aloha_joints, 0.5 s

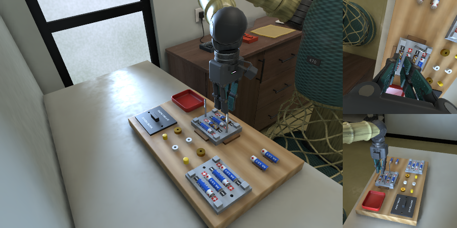R joints 120 16 70 99 -63 -75 -26, 675 114 111, 0 0 -100, 98 19 0, 14. Torso joints 478. Camera 982 591 504, -22 -77 -60, -93 35 -11
[2.091, 0.275, 1.214, 1.732, -1.098, -1.316, -0.461, 0.13, 0.478]

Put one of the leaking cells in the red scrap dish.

[2.053, 0.267, 1.177, 1.751, -1.139, -1.264, -0.443, 0.13, 0.479]
